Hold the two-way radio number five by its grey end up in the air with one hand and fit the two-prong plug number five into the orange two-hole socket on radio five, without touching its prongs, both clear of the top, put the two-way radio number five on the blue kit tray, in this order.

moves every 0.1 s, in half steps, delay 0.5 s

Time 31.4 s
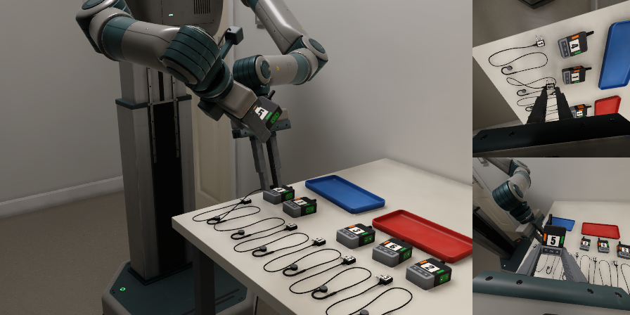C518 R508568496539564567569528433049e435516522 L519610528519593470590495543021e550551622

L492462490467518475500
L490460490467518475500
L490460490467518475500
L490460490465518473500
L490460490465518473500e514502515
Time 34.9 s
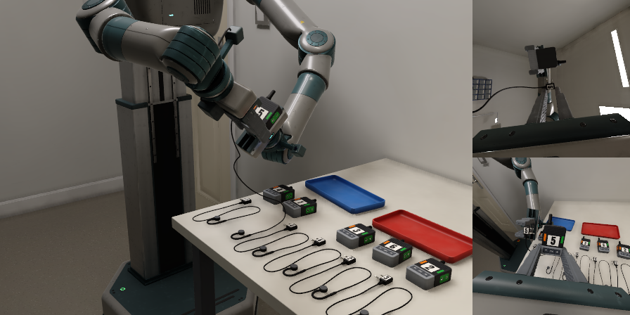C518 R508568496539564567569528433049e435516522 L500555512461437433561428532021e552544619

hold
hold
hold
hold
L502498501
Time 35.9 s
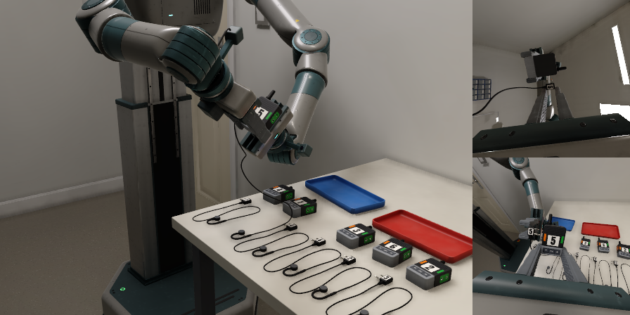C518 R508568496539564567569528433049e434516522 L501553509460437433560427533021e551543617

L507500497
L507498497
L504498501
hold
hold
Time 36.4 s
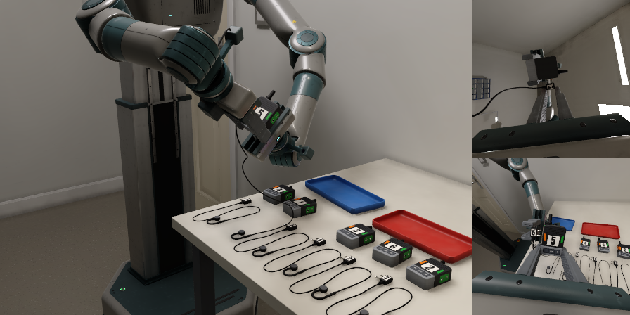C518 R508568496539564567569528433049e434516522 L502554507460436434561428532021e548544616

hold
hold
hold
hold
L504498501
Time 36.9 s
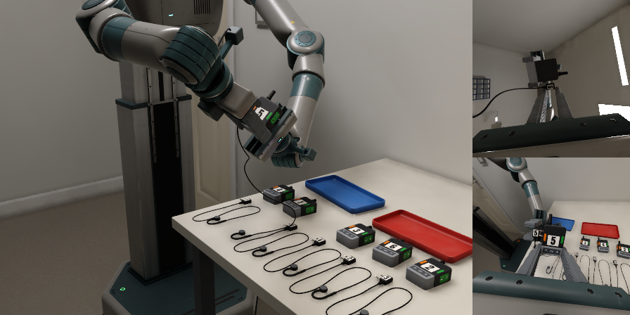C518 R508568496539564566569528433049e435516522 L503554507460436434561428533021e547544616

R496494509 L507500497
R495494511501498498500 L508500496502498501500
L509500494
R494494513499496497500 L509502494
R493492514499494497500 L512502494
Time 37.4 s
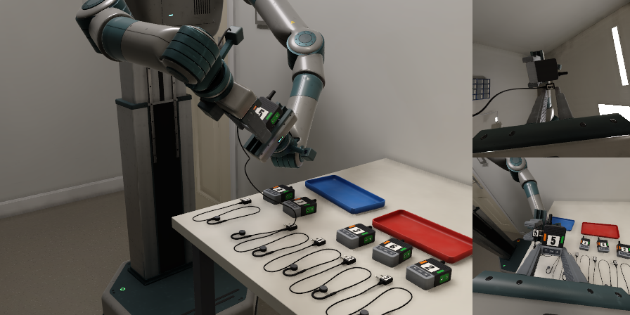C518 R508568496539564566569528433049e435516522 L503554507460436434561428533021e547544616

R490492518 L515504493504496501500
R490492518501492498500 L517504490
R489492519 L520504489506494502500
R492492519499492497500 L517504490
R492492519
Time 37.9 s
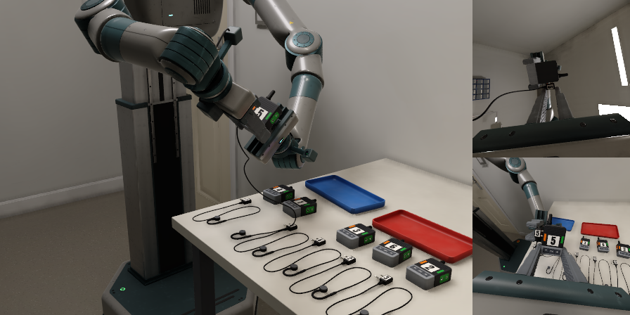C518 R508568496539564566569527433049e433517522 L504555506460436435562428533021e545545615

hold
R492494519502492497500
hold
hold
hold
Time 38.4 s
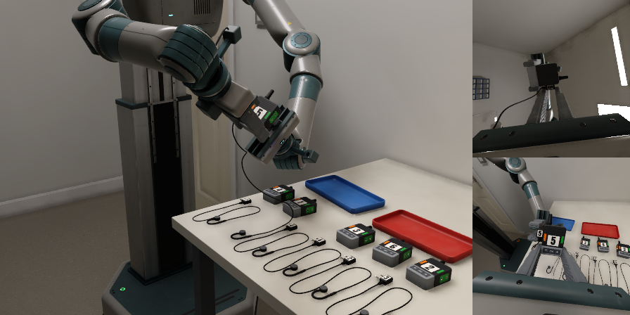C518 R507567496539564566569527433049e432517522 L504555505460435435562429533021e544545615

hold
R492492519
hold
hold
R493492514501494498500 L513502495504494501500
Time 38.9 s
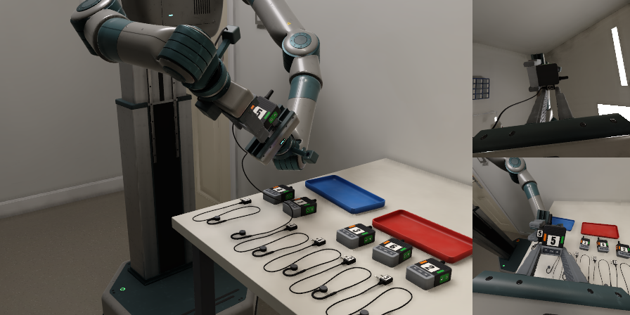C518 R507567496539564566569527433049e432517522 L504555505460436435562429533021e544545615

R492492512499496497500 L507502497502496501500
R495494511501498498500 L504500501502498501500
R497496508501500498500 L501500503500498500500
R501496506 L499498504
R504496505500502500500 L498496506500500500500
R504498505
hold
R499496504 L497498505
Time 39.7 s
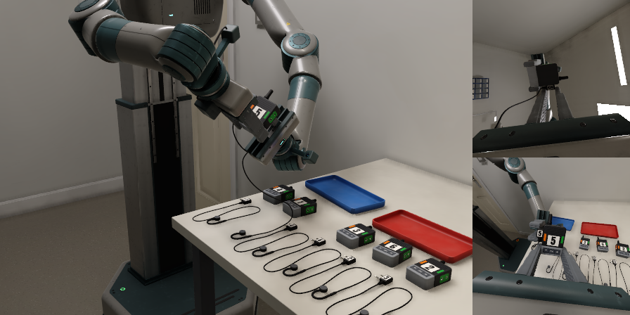C518 R507567496540564566569527433049e431517522 L504555505460435435562429533021e544545615

R498496506500500500500
L499498504
L499498504
hold
hold
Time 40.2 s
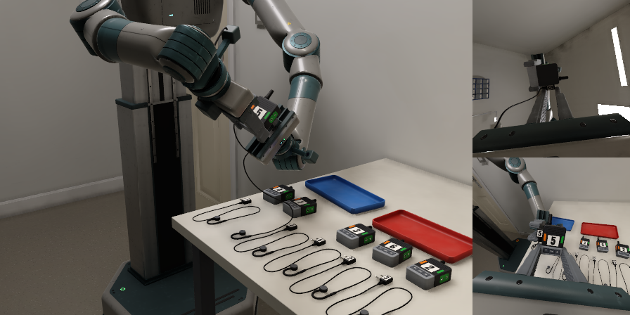C518 R507567496540564566569526433049e432517522 L504555505460435435562429533021e544545615

hold
L499496504500500500510
L499496504500500500509
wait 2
L499498509
L496500517
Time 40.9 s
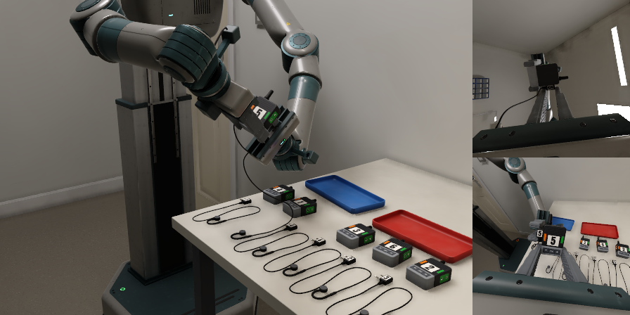C518 R507567496539564566569526433049e432517522 L504555505460435435562429533021e543545615

L489504534
L483508554
L468510571500500500504e542502527
L450514582
R502500511497498501500 L433518590498500499504
R509506518496494499500 L424520593
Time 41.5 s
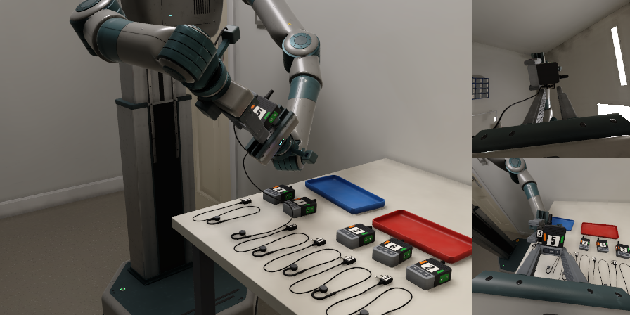C518 R507567496540564566569526433049e432517522 L503555507460435435562429533030e546545616

R522518535488486499500 L422520592498500499503
R541530553481478499500 L422518592
R554540566474472499500 L424520593498502499504e497530525
R559544572472468498500 L423520595e491532523
R560546575472468498500 L424520593497502501504e485534521
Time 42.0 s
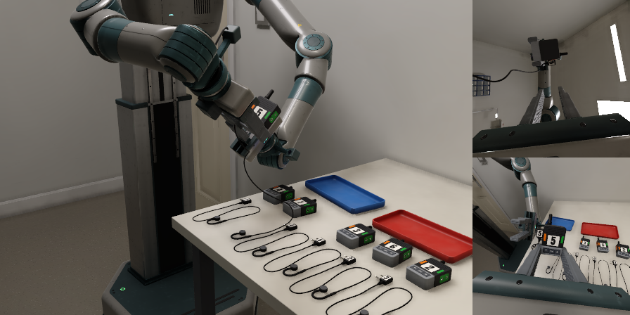C518 R508568497539565566570526433049e432517522 L492560524460436434562428533038e555548623

R560548575472468498500 L423520590e481538524
R559548572472468498500 L434516578e482534522
R562546572472466498500 L449512560e486526517
R563546570472466498500 L468506539e490514510
R565546571471466497500
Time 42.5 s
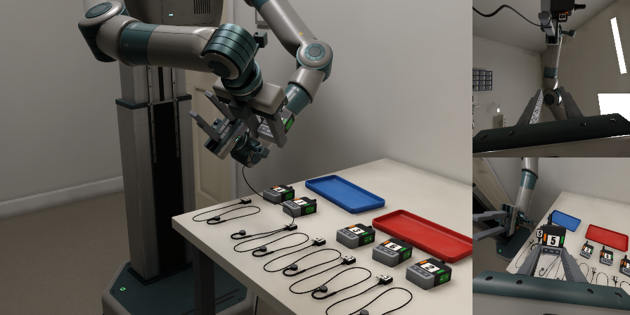C518 R519577509526576560583515446049e436522524 L476564544460436435562428533049e555555630

R563548570471466497500 L494500508500500500500
R562546569471466497500 L499498504
R562546569472466498500
R563544570472468498500
R563546570471468497500
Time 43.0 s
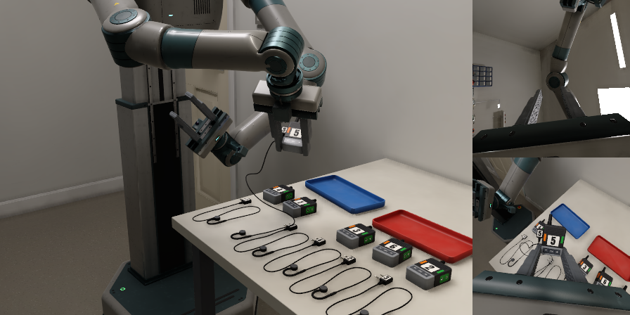C518 R533588524513587547594505466049e447525529 L465567556460435435562429533049e552561633

R564544569471468497500
R564544569470466498500
R566544567471466500500e579512569
R566546567471466497500
R564548569471468497500
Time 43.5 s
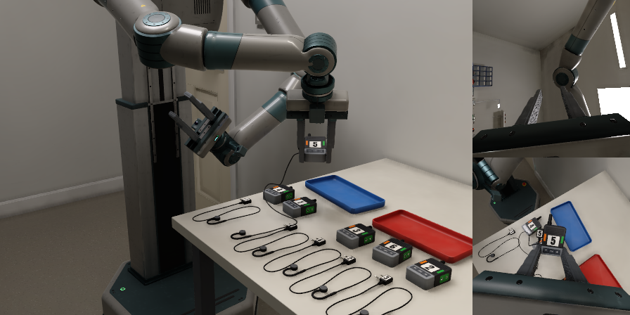C518 R547599539504595530600499491049e461527537 L465567556460435435562429533049e552561634

R556552560475472497500
R543560547480478498500
R525560527488486499500
R511550515494492498500
R502530504
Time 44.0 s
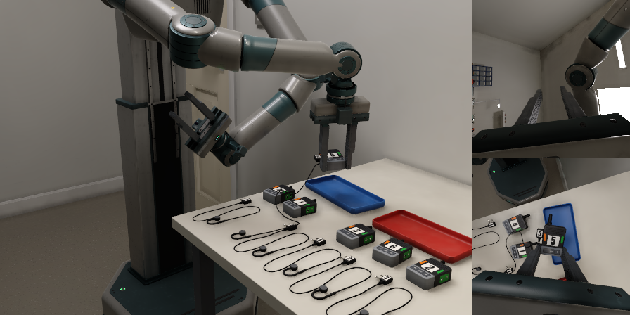C518 R562610553500600508598499517049e478529550 L466567556460435435562429533049e552561634

hold
hold
hold
hold
hold
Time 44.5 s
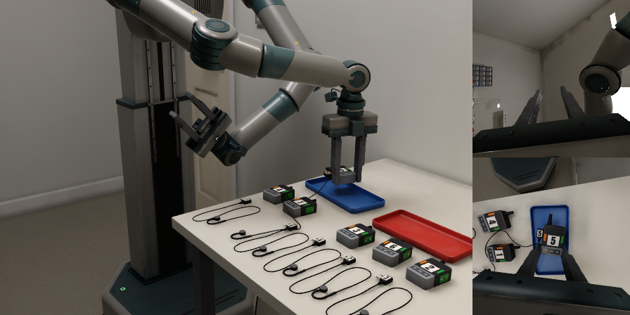C518 R568622559500600499596500528049e486533561 L466567556460435435562429533049e552561634

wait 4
R498498499 L496500499
R497498498
R497498498
hold
hold
R497502501
R497508501497500501500
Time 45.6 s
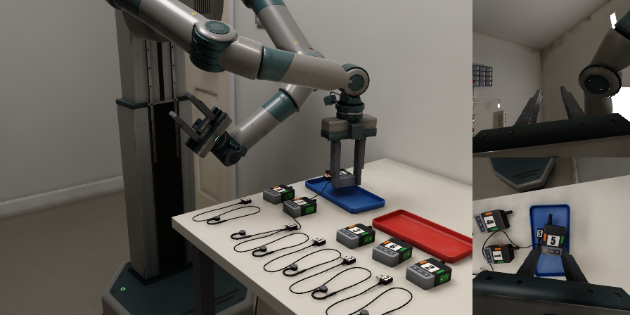C518 R568622559500600499596500528049e486533561 L465567556460435435562429533049e552561633

R497518501
R497522501496500499500
R497524501
R497520501
R497514501
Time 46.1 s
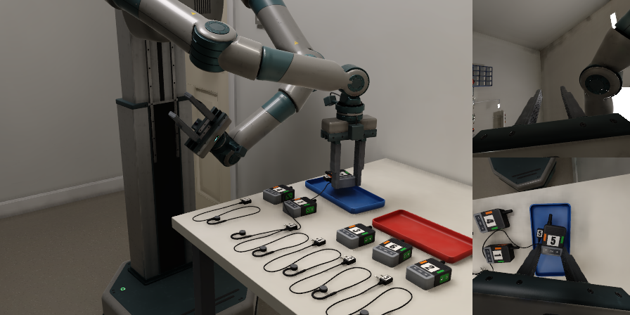C518 R568623558500600499596500528049e486534562 L465567556460435435562429533049e552561633

R496508502
hold
R498502503500500500510
R497500501500500500509
R499500502
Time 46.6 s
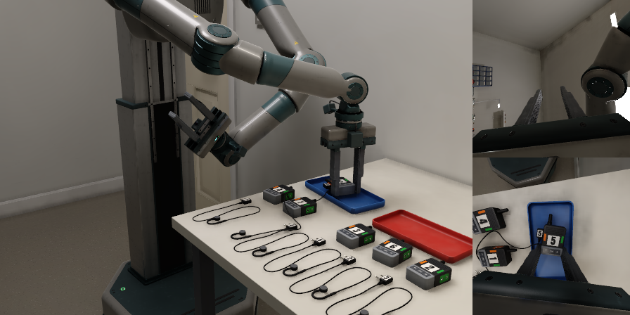C518 R568628558500600497596501528049e486536564 L465567556460435435562429533049e552561633

hold
hold
hold
R496486502
R496474502
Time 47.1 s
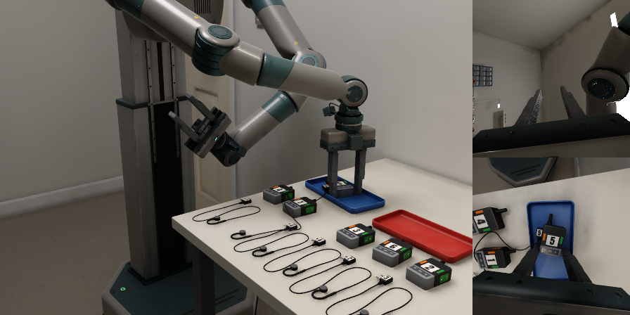C518 R568629558500600497596501528058e487536565 L465567556460435435562429533049e552561633

R497450501
R497428501500500500504
R499400502
R498386503
R498398503
R497424505
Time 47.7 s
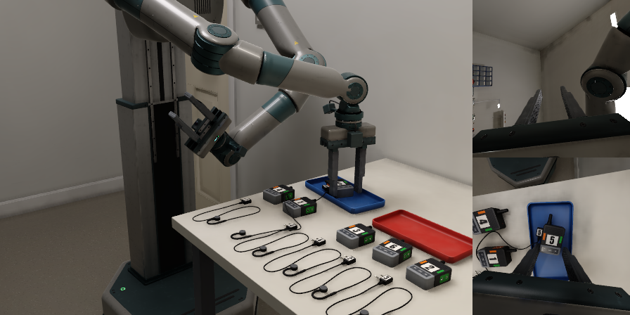C518 R568626558500600497596501528058e486535562 L465567556460435435562429533049e552561633

R496458502
R498478503
hold
hold
hold
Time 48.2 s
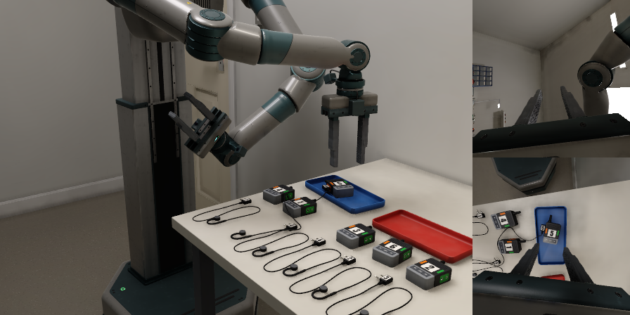C518 R568605558501600497596500528062e484525554 L465567556460435435562429533049e552561633

hold
hold
hold
hold
hold
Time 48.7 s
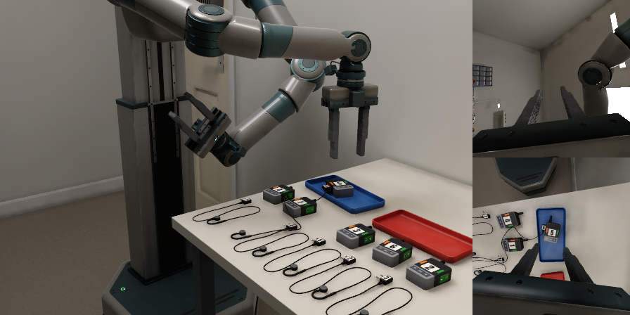C518 R568603559500600497596501528062e484524553 L465567556460435435562429533049e552561633

hold
hold
hold
hold
hold
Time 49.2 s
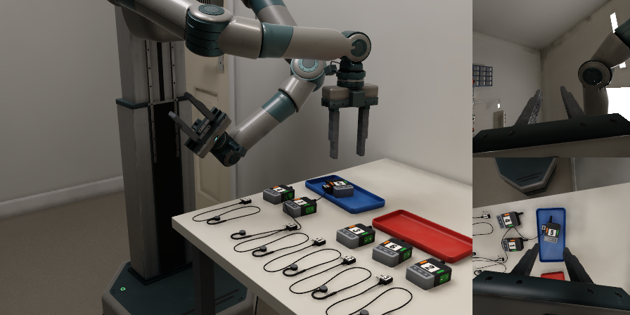C518 R568603559500600497596501528062e484524553 L465567556460435435562429533049e552561633

done
